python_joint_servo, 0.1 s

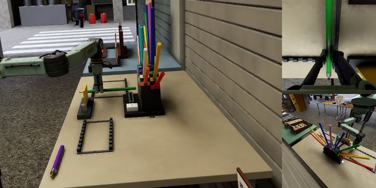R joints 28 93 -86 98 -86 94 71, 716 185 841, 0 0 -100, -1 -100 0, 14. Torso joints 619. Base. Camera 807 -1559 1351, 7 95 -30, 99 -9 -4
arm.servo_j([0.493, 1.629, -1.494, 1.710, -1.506, 1.640, 1.235])
arm.gripper.move(0.014)
torso.move(0.619)
base.move(0.000, 0.000, 0.000)

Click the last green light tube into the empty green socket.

arm.servo_j([0.555, 1.707, -1.428, 1.797, -1.505, 1.652, 1.283])
arm.gripper.move(0.000)
